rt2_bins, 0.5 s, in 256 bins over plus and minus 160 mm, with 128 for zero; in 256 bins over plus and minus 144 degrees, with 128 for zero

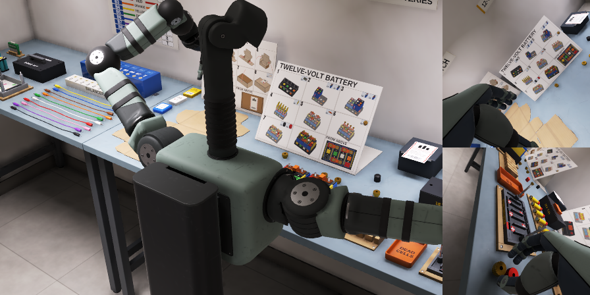R 399 -580 40, 0 1 -100, 64 77 1, 27, tips 12 19 105, 20 59 105, 6 59 105, -8 34 55. L 435 358 401, 0 0 -100, -100 0 0, 81, tips 13 10 103, 18 -89 104, 3 -89 105, -11 -90 102. Base. Camera -802 -742 1087, 65 57 -50, 63 -77 -6

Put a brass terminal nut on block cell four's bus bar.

0 127 128 112 128 128 130 166 128 128 128 128 128 128 128 129 128 128 128 128 127 128 128 128 128 128 0 128 128 128 128 128 128 128 128 128 128 128 128 128 128 128
